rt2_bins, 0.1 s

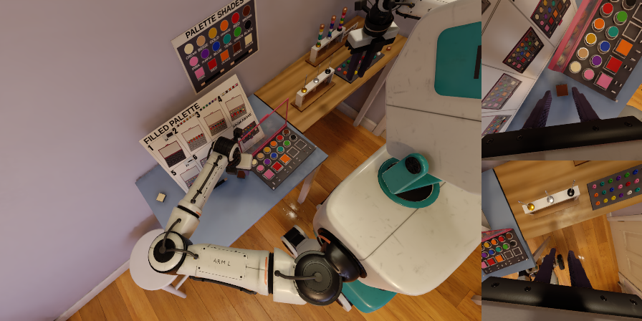R 400 -340 232, 0 0 -100, -41 -91 0, 30. L 451 173 52, 9 -10 -99, -74 -67 0, 50. Base. Camera 115 289 857, 41 -16 -90, -60 -79 -13

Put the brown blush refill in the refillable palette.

0 128 128 128 128 128 128 196 128 128 122 128 128 126 155 128 128 128
